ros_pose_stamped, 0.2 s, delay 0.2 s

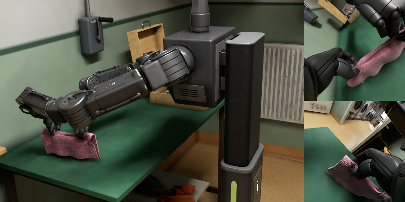R 458 177 927, 0 1 -100, -11 99 1, 2, tips 13 35 102, 20 51 104, 5 49 105, -9 36 47, -18 35 42. L 595 193 925, 1 -2 -100, -11 99 -2, 5, tips 13 -33 103, 20 -51 104, 5 -51 104, -8 -36 47, -18 -35 43. Base. Camera -412 1239 1532, 45 -83 -33, -89 -46 -4
right_pose: {position: {x: 0.4580, y: 0.1772, z: 0.9270}, orientation: {x: 0.057, y: -0.998, z: -0.005, w: 0.000}}
right_gripper: {position: 0.0023}
right_thumb: {thumb_x: 0.0130, thumb_y: 0.0350, thumb_z: 0.1024}
right_index: {index_x: 0.0201, index_y: 0.0510, index_z: 0.1045}
right_middle: {middle_x: 0.0050, middle_y: 0.0489, middle_z: 0.1046}
right_ring: {ring_x: -0.0088, ring_y: 0.0359, ring_z: 0.0466}
right_little: {little_x: -0.0184, little_y: 0.0352, little_z: 0.0423}
left_pose: {position: {x: 0.5946, y: 0.1934, z: 0.9254}, orientation: {x: -0.057, y: 0.998, z: -0.011, w: 0.003}}
left_gripper: {position: 0.0053}
left_thumb: {thumb_x: 0.0132, thumb_y: -0.0328, thumb_z: 0.1027}
left_index: {index_x: 0.0199, index_y: -0.0507, index_z: 0.1041}
left_middle: {middle_x: 0.0047, middle_y: -0.0508, middle_z: 0.1039}
left_ring: {ring_x: -0.0084, ring_y: -0.0361, ring_z: 0.0472}
left_little: {little_x: -0.0183, little_y: -0.0353, little_z: 0.0427}
base: {forward: 0.0000, left: 0.0000, turn_left: 0.000}

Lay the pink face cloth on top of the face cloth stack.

right_pose: {position: {x: 0.4216, y: 0.1456, z: 0.9420}, orientation: {x: 0.072, y: -0.997, z: -0.004, w: 0.001}}
right_gripper: {position: 0.0000}
right_thumb: {thumb_x: 0.0145, thumb_y: 0.0423, thumb_z: 0.0999}
right_index: {index_x: 0.0191, index_y: 0.0456, index_z: 0.1026}
right_middle: {middle_x: 0.0047, middle_y: 0.0434, middle_z: 0.1023}
right_ring: {ring_x: -0.0090, ring_y: 0.0361, ring_z: 0.0463}
right_little: {little_x: -0.0178, little_y: 0.0344, little_z: 0.0429}
left_pose: {position: {x: 0.5574, y: 0.1666, z: 0.9428}, orientation: {x: -0.072, y: 0.997, z: -0.007, w: -0.001}}
left_gripper: {position: 0.0000}
left_thumb: {thumb_x: 0.0138, thumb_y: -0.0415, thumb_z: 0.0993}
left_index: {index_x: 0.0192, index_y: -0.0465, index_z: 0.1026}
left_middle: {middle_x: 0.0045, middle_y: -0.0466, middle_z: 0.1022}
left_ring: {ring_x: -0.0089, ring_y: -0.0356, ring_z: 0.0468}
left_little: {little_x: -0.0178, little_y: -0.0344, little_z: 0.0433}
base: {forward: -0.0002, left: 0.0000, turn_left: 0.000}
